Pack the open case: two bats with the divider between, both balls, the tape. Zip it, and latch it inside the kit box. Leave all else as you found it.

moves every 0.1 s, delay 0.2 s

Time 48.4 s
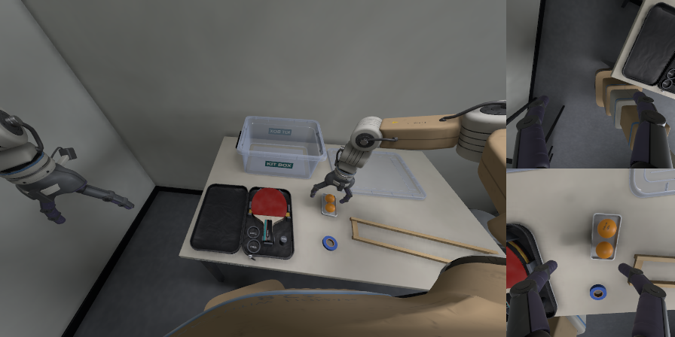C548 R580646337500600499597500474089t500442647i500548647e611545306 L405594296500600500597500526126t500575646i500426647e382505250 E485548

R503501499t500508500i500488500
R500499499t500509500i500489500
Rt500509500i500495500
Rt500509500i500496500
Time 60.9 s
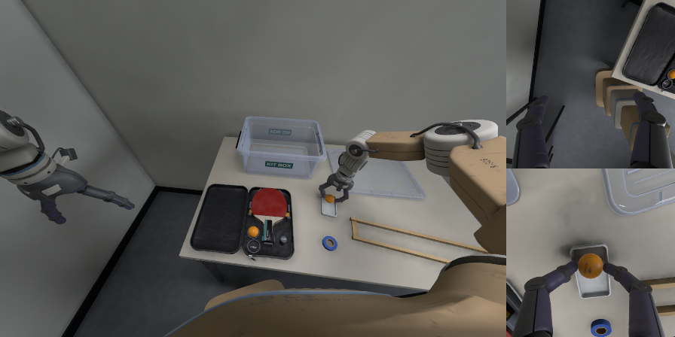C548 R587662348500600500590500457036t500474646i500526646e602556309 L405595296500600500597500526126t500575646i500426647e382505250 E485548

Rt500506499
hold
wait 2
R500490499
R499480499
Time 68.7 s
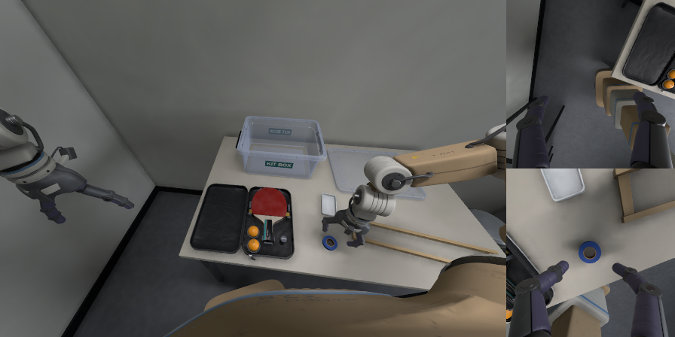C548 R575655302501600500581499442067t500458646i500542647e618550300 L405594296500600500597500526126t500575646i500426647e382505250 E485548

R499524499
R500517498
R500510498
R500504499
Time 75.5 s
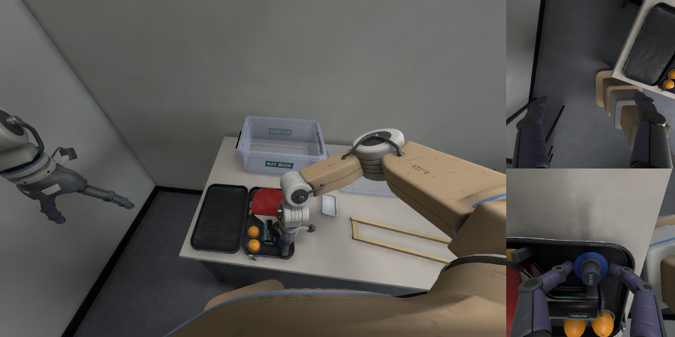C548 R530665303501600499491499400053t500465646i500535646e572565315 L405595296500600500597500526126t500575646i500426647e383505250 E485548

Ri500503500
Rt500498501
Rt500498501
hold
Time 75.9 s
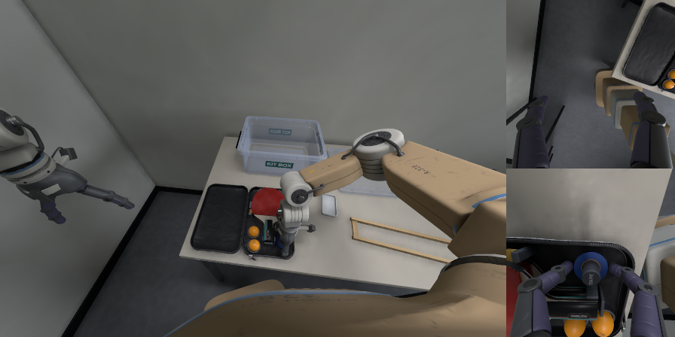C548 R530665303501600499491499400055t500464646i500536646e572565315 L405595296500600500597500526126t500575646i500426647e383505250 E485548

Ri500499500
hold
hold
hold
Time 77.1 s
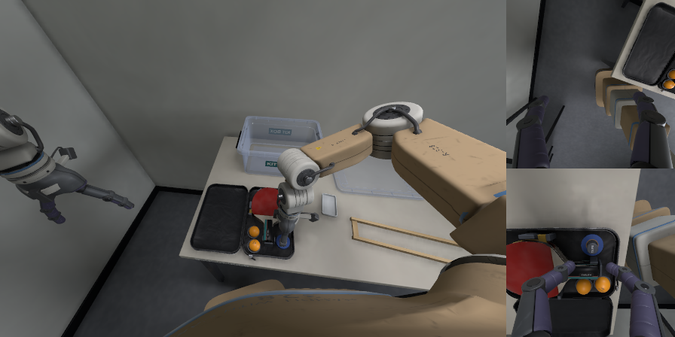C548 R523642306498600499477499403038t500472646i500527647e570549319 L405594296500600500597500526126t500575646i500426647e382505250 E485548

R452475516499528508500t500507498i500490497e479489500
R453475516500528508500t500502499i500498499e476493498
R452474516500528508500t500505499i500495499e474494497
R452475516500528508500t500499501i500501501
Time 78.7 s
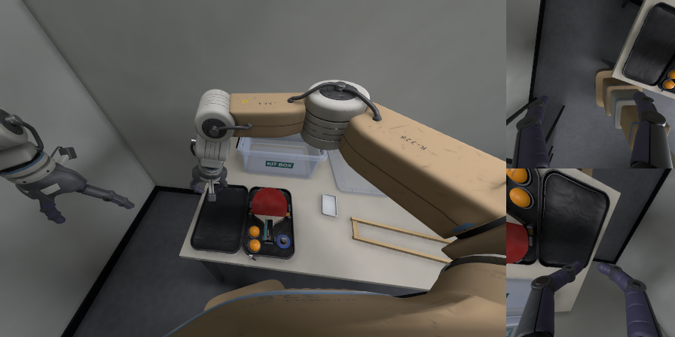C548 R465615326474595516404477482022t500480646i500519646e535539311 L406594296500600500597500526126t500575646i500426647e383505250 E485548

hold
hold
R503498499
R503498498
hold
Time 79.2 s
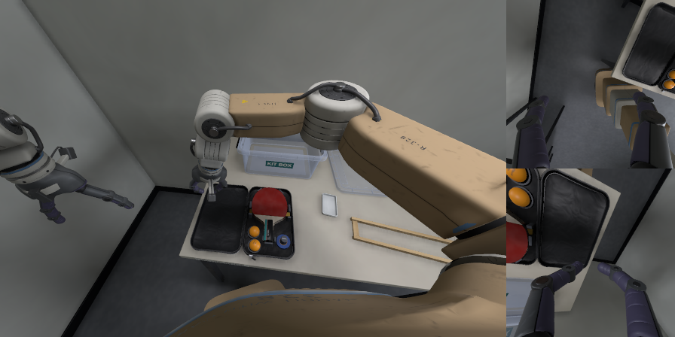C548 R465615326474595516404477482022t500480646i500519646e535539311 L406594296500600500597500526126t500575646i500426647e383505250 E485548

hold
hold
R501501499 L501500499
R501505499e499510499 L501505499e497514503
R502512499e499521500 L502512499e495526504
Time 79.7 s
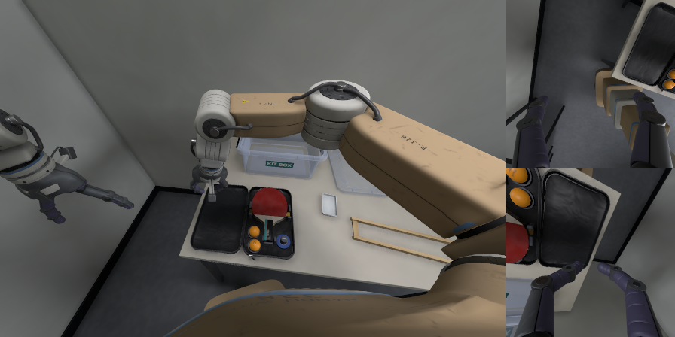C548 R465616326474595516404477482022t500480646i500519646e535539312 L406594296500600500597500526126t500575646i500426647e383505250 E485548

R502519499e499529500 L501519499e495532504
R502523499e499531500 L501523499e496534505
R502525499e499532499 L502525499e496535505
R501521499e499528499 L502521499e497530504
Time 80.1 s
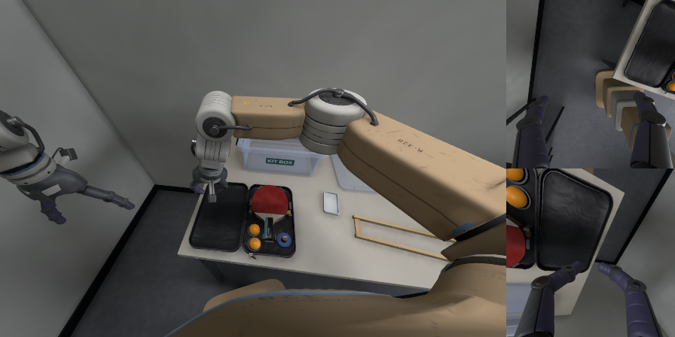C548 R465617326474595516404477482022t500480646i500519646e535543311 L406596296500600500597500526126t500575646i500426647e380510251 E485548

R501519499e498524499 L502518498e498527503
R502519498e498524500 L501518499e498527503
R502518499e499524500 L501518499e499527503
R501519499e499525500 L501520499e499529504
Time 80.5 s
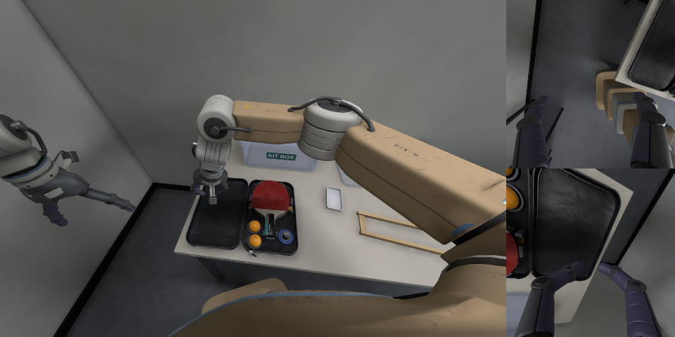C548 R465618325474595516404477482022t500480646i500519646e535546311 L406596295500600500597500526126t500575646i500426647e379514251 E485548

R501520499e498525500 L502520499e499528504
R501519499e498524500 L502519499e500525503
R502520499e499526500 L502520499e500524503
R502519498e499526500 L501518499e500522502
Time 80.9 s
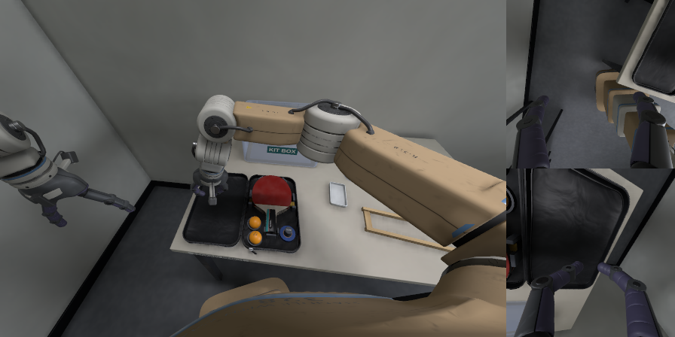C548 R465617325474595516404477482022t500480646i500519646e536547311 L406596295500600500597500526126t500575646i500426647e378516251 E485548

R502514499e498523500 L501514499e501519501
R501507499e498515500 L501506499e501511501
Re498506499
R501498499
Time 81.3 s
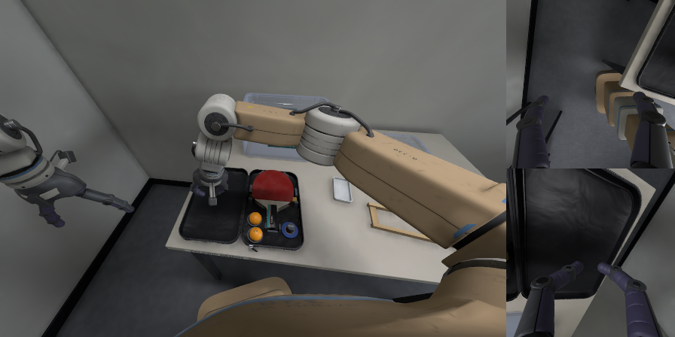C548 R466616324474595516404477482022t500480646i500519646e536548310 L406594294500600500597500526126t500575646i500426647e378515250 E485548

hold
hold
B500501500
B499507495
B499519485
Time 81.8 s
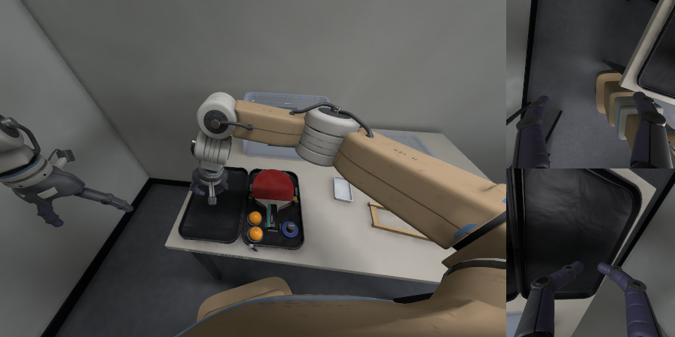C548 R465615324474595516404477482022t500480646i500519646e535548310 L406594294500600500597500526126t500575646i500426647e378515251 E485548

B498532475
B498543466
B498550460
B498556456
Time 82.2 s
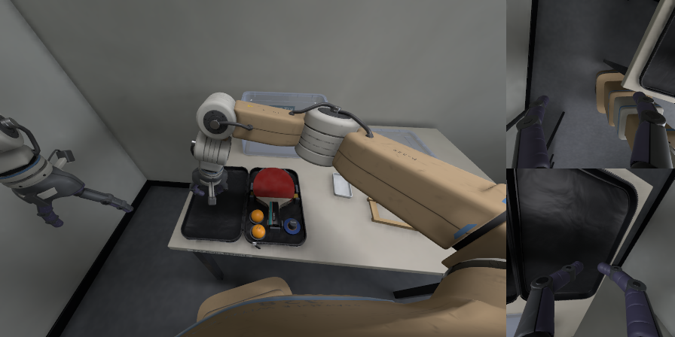C548 R465616324474595516405476482022t500480646i500519646e533548309 L406594294500600500597501526126t500575646i500426647e375515251 E485548

B497558455
B497556456
B498550460
B498542467
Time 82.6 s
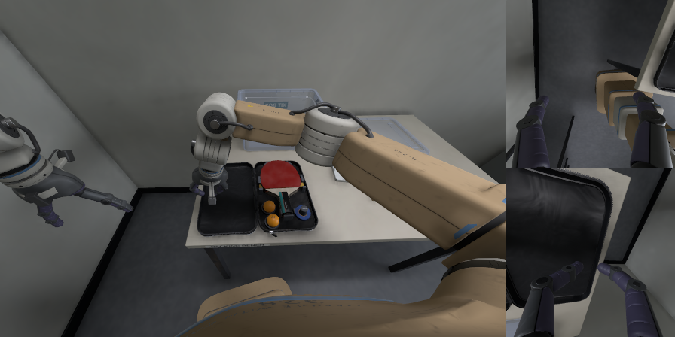C548 R465616324474595516404477482022t500480646i500519646e534549309 L406594294500600500597500526126t500575646i500426647e376515252 E485548

B498531476
B499519485
hold
hold
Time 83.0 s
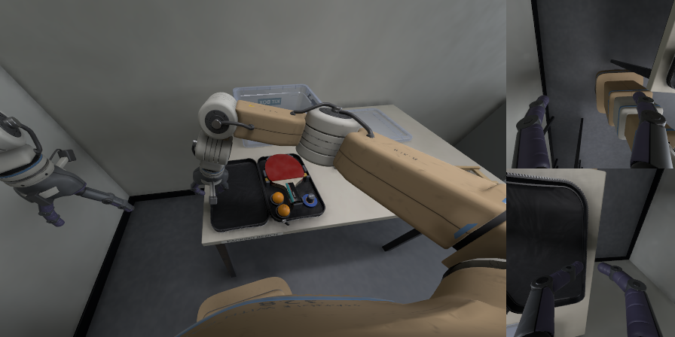C548 R466616324474595516404477482022t500480646i500519646e537549310 L407594294500600500597500526126t500575646i500426647e379515252 E485548

hold
hold
hold
hold
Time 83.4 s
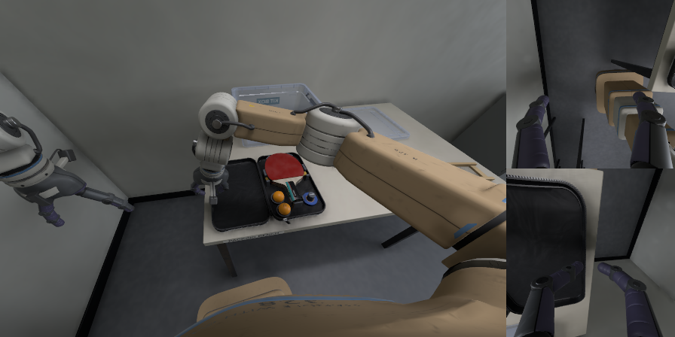C548 R465616324474595516405477482022t500480646i500519646e535549310 L406594294500600500597500526126t500575646i500426647e378515251 E485548

hold
hold
R505512498e506503502
R508525498501501501500e508508503
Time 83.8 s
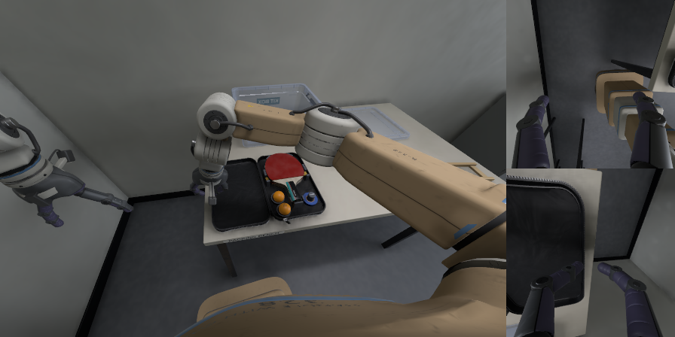C548 R465616324474595516404477482022t500480646i500519646e535549310 L406594294500600500597500526126t500575646i500426647e378515251 E485548

R507526499e506507502
R503520501e502505500
R499516502
R497514501t500505500i500496500
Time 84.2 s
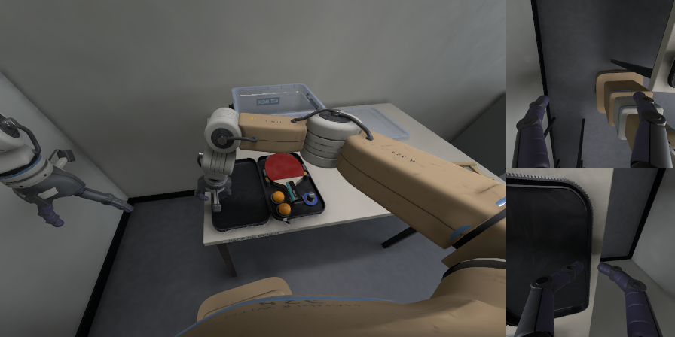C548 R467625324473595517404476482022t500480646i500519646e538551311 L406594294500600500597500526126t500575646i500426647e378515251 E485548

R498508500
R501502500t500505500i500496500
Rt500505500i500495500
Rt500505500
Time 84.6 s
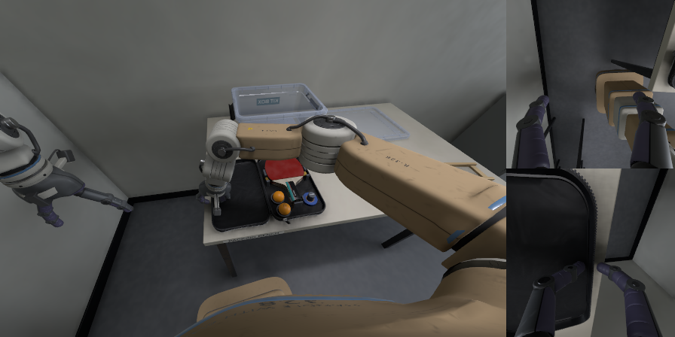C548 R466630325473595517404476482014t500485646i500516646e537553310 L406594294500600500597500526126t500575646i500426647e378515251 E485548

Rt500505500i500495500
R501499499t500505500i500495500
Rt500505500i500495500
R501495499500500501500t500501499i500497499
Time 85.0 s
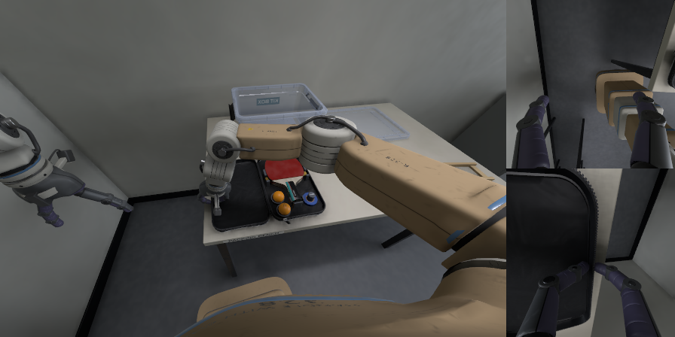C548 R466630325473595517404476482004t500491646i500511647e537553310 L406594294500600500597500526126t500575646i500426647e378515251 E485548

R503478499499500506500t500502498i500495497
R505459499498500511500t500504498i500493497
R511451501497500513500t500505499
R515452502497499513500
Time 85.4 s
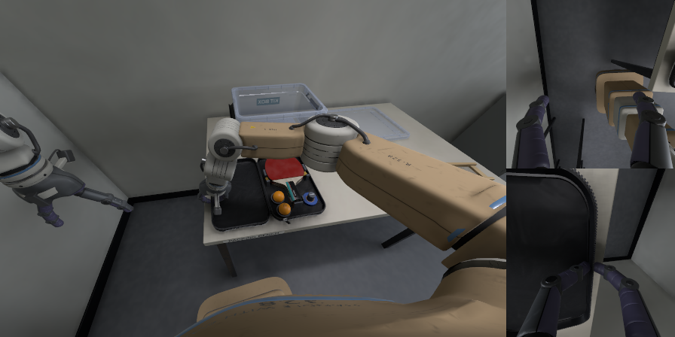C548 R466624325468593516406470483001t500492646i500510646e544551314 L406594294500600500597500526126t500575646i500426647e378515251 E485548

R521453503497500514500e549482513
R525456503497500514500
R530458504497499514500
R534463505497499513500
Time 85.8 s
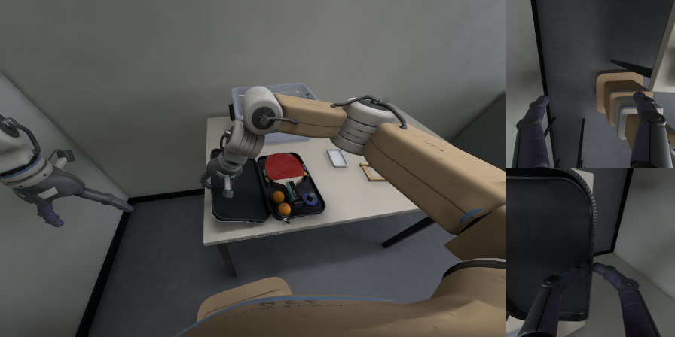C548 R473604326449585513414451484000t500493646i500510647e564545319 L406594294500600500597500526126t500575646i500426647e378515250 E485548

R538467506497500513500
R542470507497500514500
R545476507497500514500
R546481508497499513500
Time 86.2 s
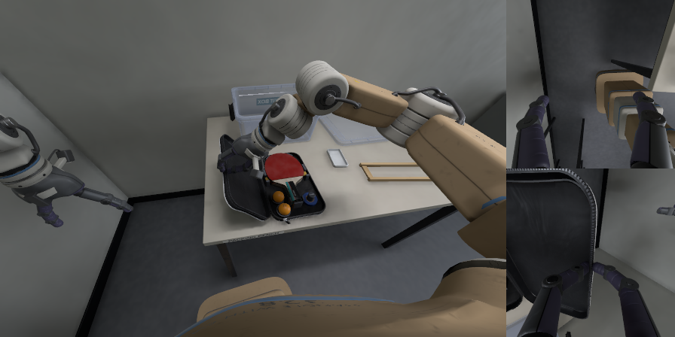C548 R487588329433574510426435486001t500492647i500509646e590546316 L406594294500600500597500526126t500575646i500426647e378515250 E485548

R548486508497499513500
R548491508497500513500
R543497507498500512500t500506497i500495499
R536501506498500510500
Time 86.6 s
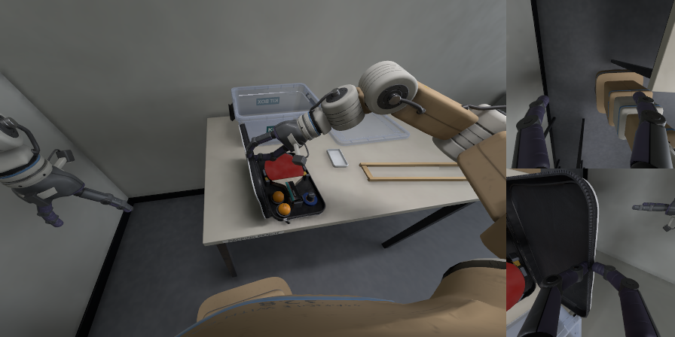C548 R509580333418557506442419489003t500490648i500510646e614550303 L406594294500600500597500526126t500575646i500426647e378515250 E485548

R533503506498500508500
R531505505499500508500
R529507505499500507500i500492497
R526508504499500506500t500507497
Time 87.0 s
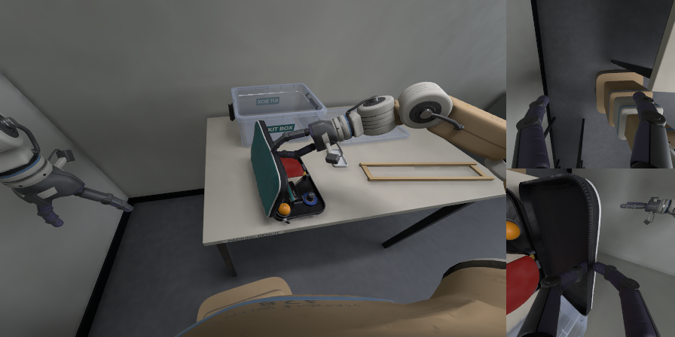C548 R522580335412547505453412491006t500489648i500512648e626551291 L406594294500600500597500526126t500575646i500426647e378515251 E485548

R519506503t500501498i500498498
R512505501t500490498i500509499
R509505501t500482498i500517499
R510506501500500497500t500482499i500517499
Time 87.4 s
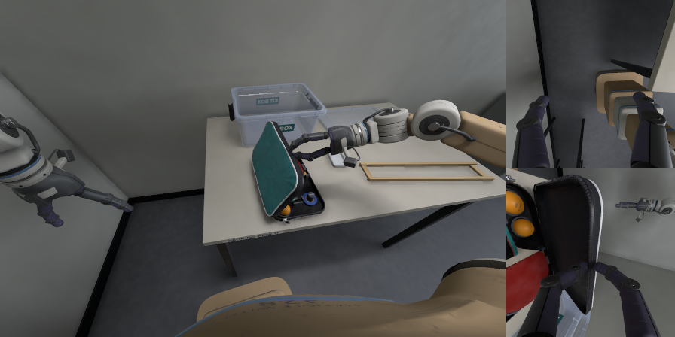C548 R532583337408539504460409492010t500487648i500513647e629551286 L406594294500600500597500526126t500575646i500426647e377515251 E485548

R514513502501500494500t500489500i500512500
R518521502502500492500i500505500
R521527502502500491500
R521530503501500491500
